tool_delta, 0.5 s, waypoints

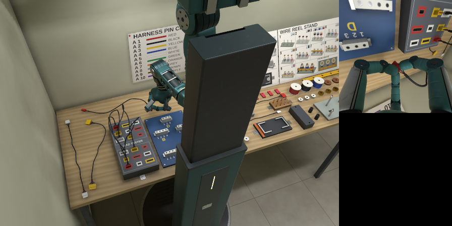R -72 1053 964, -45 89 -1, -88 -44 17, 8, tips 0 -4 128, 15 9 136, -13 8 135. Base. Camera 1924, 1 75 67, 100 -2 0

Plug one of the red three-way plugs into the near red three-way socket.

R570494524513470517492t500500500i482490485m517490486
